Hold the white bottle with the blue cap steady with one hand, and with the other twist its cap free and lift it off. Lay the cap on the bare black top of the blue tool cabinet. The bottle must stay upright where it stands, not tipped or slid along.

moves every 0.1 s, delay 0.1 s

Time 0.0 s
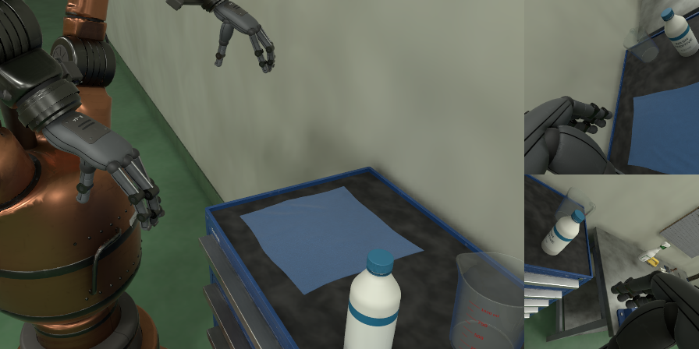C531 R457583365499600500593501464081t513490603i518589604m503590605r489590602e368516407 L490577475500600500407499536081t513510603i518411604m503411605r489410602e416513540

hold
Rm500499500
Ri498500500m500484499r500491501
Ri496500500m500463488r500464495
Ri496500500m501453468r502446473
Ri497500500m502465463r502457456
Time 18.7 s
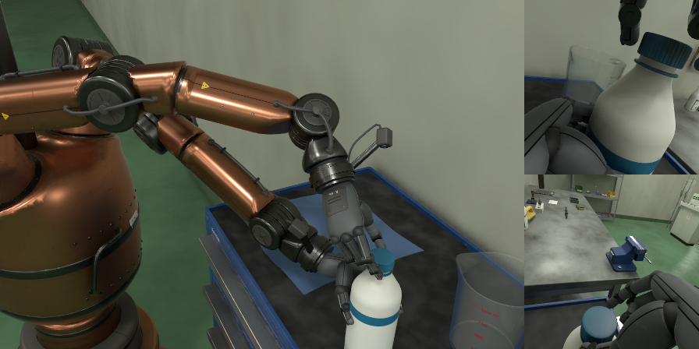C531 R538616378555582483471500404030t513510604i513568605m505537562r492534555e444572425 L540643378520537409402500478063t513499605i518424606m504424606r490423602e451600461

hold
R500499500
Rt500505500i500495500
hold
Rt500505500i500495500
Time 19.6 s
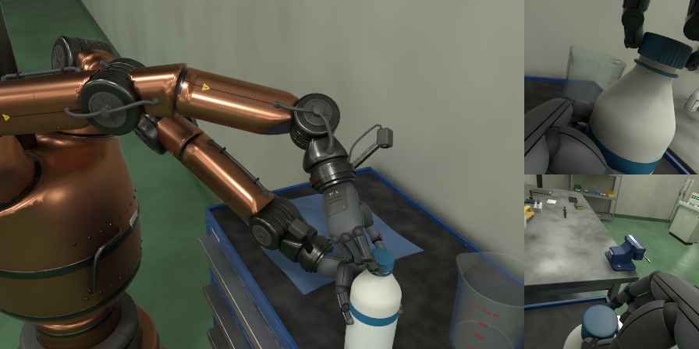C531 R538617378555582483470500405022t513514604i513560605m505537562r492534555e444573425 L540643378520537409402500478063t513499605i518424606m504424606r490423602e451600461

R499499500t500508499i501494499
R500499500500499500500t501516497i502487496m500500497r500500498
R500499500500493500500t501523495i502481494
R500499499500486500500t501521495r500500497
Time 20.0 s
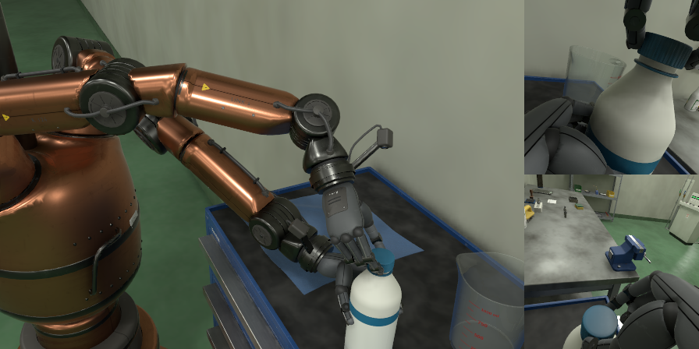C531 R538617378555582484472500404020t513516604i513558605m505537561r492534554e444573425 L540643378520537409402500478063t513499605i517424606m504424606r490423602e451600461

R499499497500477500500t501522495i503480494m500500497
R499499496500469500500t501521495r500500498
R499499497500466500500m500500497r500500498e480476465
R500500497500466500500
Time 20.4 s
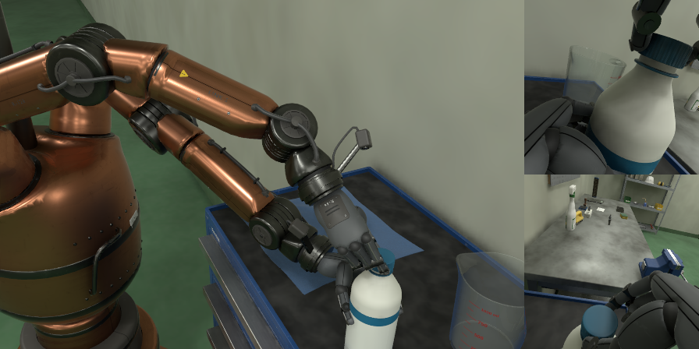C531 R538617378557582506510500401019t513516604i514558605m505537557r492534552e438558418 L540643378520537409402500478063t513499605i517424606m504424606r490423602e451601461

R501500497500467500500m500500498r500500498
R501500498500468500500
R502500498500469500500i501479493m500500498r500500498
R502499497499470500500
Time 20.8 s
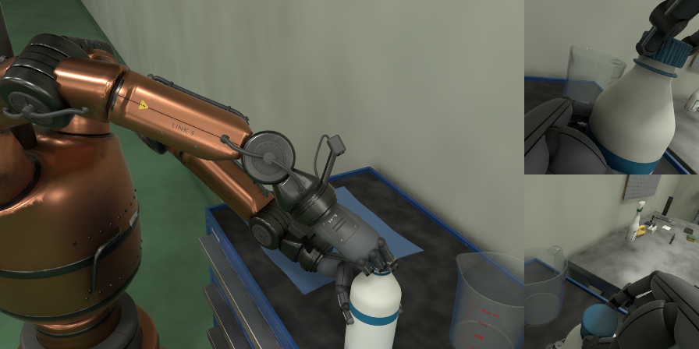C531 R539616378547582532556500417019t513517604i514558605m505537555r492534549e429558400 L540643378520537409402500478063t513499605i517424606m504424606r490423602e451600461

R501499496500472500500
R501500497500476500500i503480494m500501499r500501499
R500500498500481499500i503479493m500501499
R498500499500490500500
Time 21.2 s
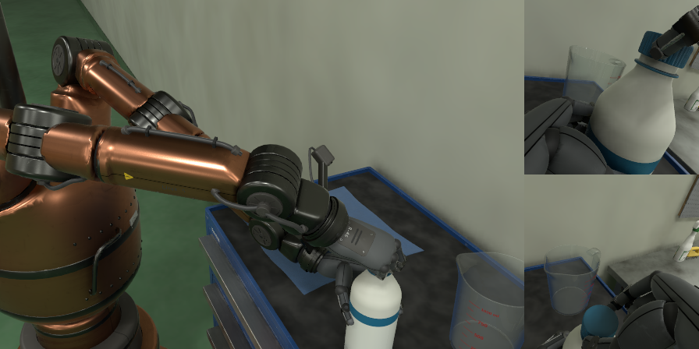C531 R539616377532582547583500444019t514516604i512558605m505537553r492534548e429575391 L540643378520537409402500478063t513499605i518424606m504424606r490423602e451600461

R498500500500497500500
Rr500501499
hold
Rt500514497i502486496 Lt504452488m500516497r500509500
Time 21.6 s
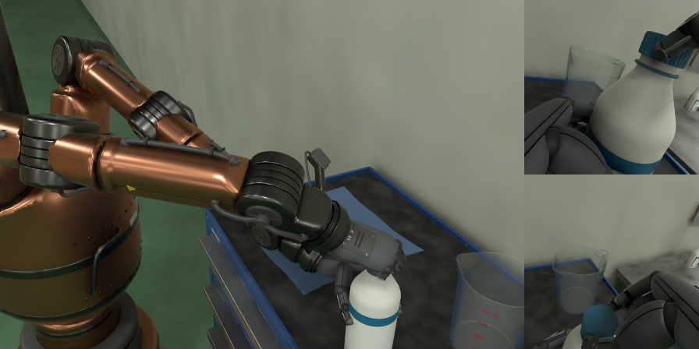C531 R539616377530582550586500449019t514516604i512558605m505538553r492535547e431579393 L540643378520537410402500478063t512499605i518424606m504424606r490423602e451600461

Rt500503500i501497500r500499501
R499499500t500498500i500501500
R499499499500501500500t500496500i500503500
R499499500500504500500t500494500i500507500m500500501r500500501
R499499501499511501500t499493500i500510500m500499504r500499504
